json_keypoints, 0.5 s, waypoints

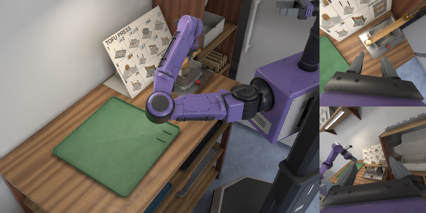R 404 -208 378, 60 80 -7, 78 -60 -18, 94. L 450 260 242, 36 -11 -93, -29 -96 0, 50. Base. Camera -496 880 1055, 63 -34 -70, -47 -88 0
{"right": {"points": [332.4, -304.1, 386.6, 359.5, -174.0, 388.3, 448.6, -242.2, 368.2]}, "left": {"points": [406.8, 273.1, 353.6, 440.1, 226.4, 242.5, 460.2, 293.5, 242.5]}, "base": [0.0, 0.0, 0.000]}

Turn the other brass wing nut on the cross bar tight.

{"done": true}
